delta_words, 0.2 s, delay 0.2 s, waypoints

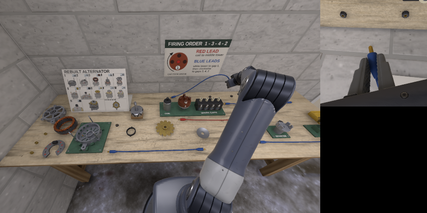R 475 481 671, 15 73 66, -94 31 -14, 13. Base. Head -2 46. Camera 663, 0 72 69, 100 0 0

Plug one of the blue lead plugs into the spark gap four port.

R left 45 up 6 near 71 tipaway 5 cw 11 tipleft 13 close 13 B500500500
